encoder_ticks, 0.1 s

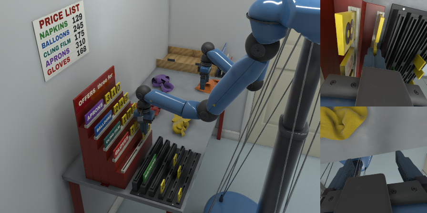R joints 24 -4 118 0 -114 -23, 371 -342 212, 0 0 -100, 0 -100 0, 94. L joints -9 21 74 0 -95 -81, 560 142 148, 0 0 -100, -100 -1 0, 5. Torso joints 845. Base. Camera 66 1286 1097, 28 -79 -54, -94 -34 1
2316,2004,3393,2049,747,1781,94,1948,2288,2894,2045,964,1128,5,845,0,0,2048

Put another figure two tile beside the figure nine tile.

2316,2004,3393,2049,747,1781,94,1948,2290,2890,2047,960,1128,18,845,0,0,2048
